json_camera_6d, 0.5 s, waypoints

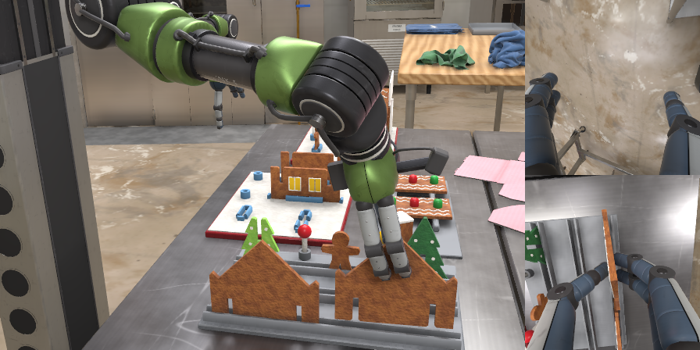R 153 103 701, 27 94 23, -24 29 -93, 1, tips 0 -10 145, 12 8 147, -12 9 146. L -97 -196 1759, 18 73 65, -34 67 -66, 126, tips 0 75 145, 12 -74 147, -12 -74 147. Base. Camera 1334, -3 -94 -35
{"right": {"position": [0.153, 0.103, 0.701], "rotation": [0.933, -0.194, -0.304, -0.240, 0.294, -0.925], "gripper": 0.001, "thumb": [0.000, -0.010, 0.145], "index": [0.012, 0.008, 0.147], "middle": [-0.012, 0.009, 0.146]}, "left": {"position": [-0.097, -0.196, 1.759], "rotation": [0.923, 0.105, -0.370, -0.340, 0.671, -0.659], "gripper": 0.126, "thumb": [0.000, 0.075, 0.145], "index": [0.012, -0.074, 0.147], "middle": [-0.012, -0.074, 0.147]}, "base": [0.000, 0.000, 0.000]}

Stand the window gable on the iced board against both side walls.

{"right": {"position": [0.148, 0.039, 0.734], "rotation": [0.819, -0.551, 0.158, 0.238, 0.076, -0.968], "gripper": 0.000, "thumb": [0.000, 0.001, 0.140], "index": [0.012, -0.001, 0.143], "middle": [-0.012, 0.002, 0.144]}, "left": {"position": [-0.097, -0.196, 1.760], "rotation": [0.923, 0.105, -0.370, -0.341, 0.670, -0.660], "gripper": 0.126, "thumb": [0.000, 0.075, 0.145], "index": [0.012, -0.074, 0.147], "middle": [-0.012, -0.074, 0.147]}, "base": [0.000, 0.000, 0.000]}
